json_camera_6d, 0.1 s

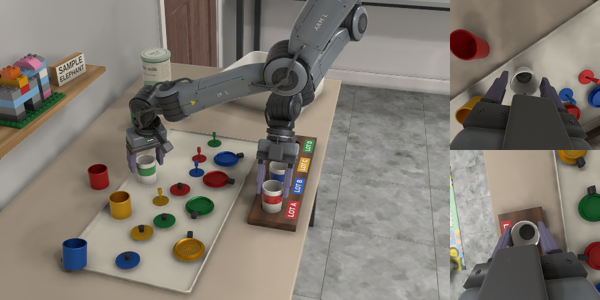R 116 100 1290, -13 99 5, -96 -14 23, 53. L -213 34 1421, -12 71 70, 87 -26 41, 69. Base. Camera 830, -1 -85 -52
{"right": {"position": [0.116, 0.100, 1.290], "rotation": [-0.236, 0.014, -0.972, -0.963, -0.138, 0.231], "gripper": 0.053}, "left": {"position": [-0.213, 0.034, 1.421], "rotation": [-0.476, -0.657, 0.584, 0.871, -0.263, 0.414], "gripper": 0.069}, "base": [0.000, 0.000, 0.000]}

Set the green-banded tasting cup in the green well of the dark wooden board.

{"right": {"position": [0.116, 0.102, 1.292], "rotation": [-0.235, 0.013, -0.972, -0.963, -0.138, 0.231], "gripper": 0.064}, "left": {"position": [-0.214, 0.038, 1.424], "rotation": [-0.476, -0.658, 0.583, 0.871, -0.262, 0.415], "gripper": 0.046}, "base": [0.000, 0.000, 0.000]}
